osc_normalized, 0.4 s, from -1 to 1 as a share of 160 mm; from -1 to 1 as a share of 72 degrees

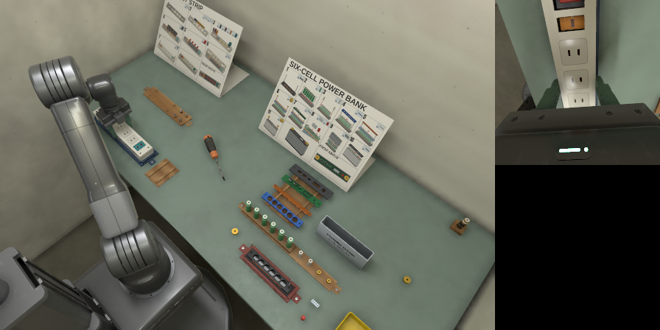R 321 501 865, 0 0 -100, 100 1 0, 58. Base. Camera 31 -435 1944, 39 38 -84, 70 -72 1

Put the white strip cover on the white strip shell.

[0.006, 0.005, 0.068, 0.000, 0.000, 0.000, 0.15, 0.000, 0.000, 0.000]
